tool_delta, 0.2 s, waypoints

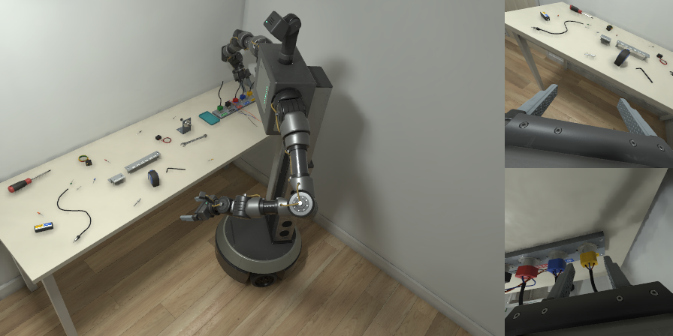R 129 1339 2230, 47 77 -43, 67 1 74, 54. L -114 1284 1112, -75 55 35, 41 -3 91, 110. Base. Camera 1404, 8 67 74, 99 -12 0

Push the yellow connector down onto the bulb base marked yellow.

R498504482501509499500 L499500500 B500500500
